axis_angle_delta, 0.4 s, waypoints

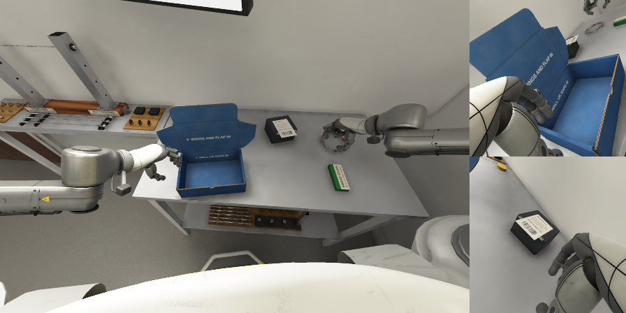R 532 -451 897, 5 5 -100, 91 40 6, 28, tips 14 19 123, 17 79 124, 6 47 81, -11 43 72. L 454 181 917, 10 -14 -99, -73 66 -17, 48, tips 13 -18 134, 25 -83 135, 7 -83 135, -11 -84 132. Base. Head -6 53. Camera 127 -9 1400, 60 -7 -80, -11 -99 0

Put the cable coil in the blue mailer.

right position: 2.4 -8.1 -0.9; rotation: -0.16 0.17 -0.97 10.5; gripper: 2.5; thumb: 0.0 -0.1 0.1; index: 0.0 -0.3 0.0; middle: 0.0 0.0 -0.1; ring: 0.0 0.0 -0.1
left position: 0.0 0.0 0.0; gripper: 4.8; thumb: 0.0 0.0 0.0; index: 0.0 0.1 0.0; middle: 0.0 0.0 0.0; ring: 0.0 0.0 0.0
base: 0.0 0.0 0.0
